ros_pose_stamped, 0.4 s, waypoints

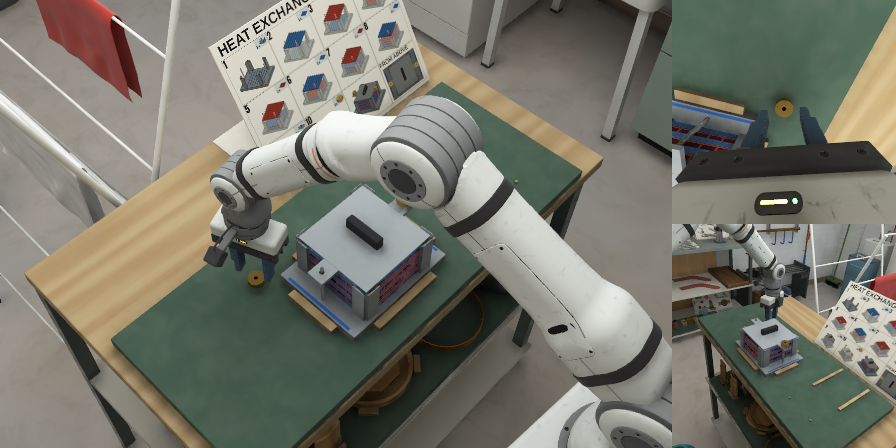R 658 153 910, 1 0 -100, 90 44 1, 42. Base. Camera -12 539 2047, 46 -38 -80, -65 -76 -1
pose: {position: {x: 0.6576, y: 0.1529, z: 0.9101}, orientation: {x: 0.528, y: 0.849, z: 0.004, w: 0.004}}
gripper: {position: 0.0419}
base: {forward: 0.0000, left: 0.0000, turn_left: 0.000}

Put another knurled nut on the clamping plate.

pose: {position: {x: 0.6579, y: 0.1530, z: 0.8789}, orientation: {x: 0.528, y: 0.849, z: 0.003, w: 0.003}}
base: {forward: 0.0001, left: 0.0000, turn_left: 0.000}
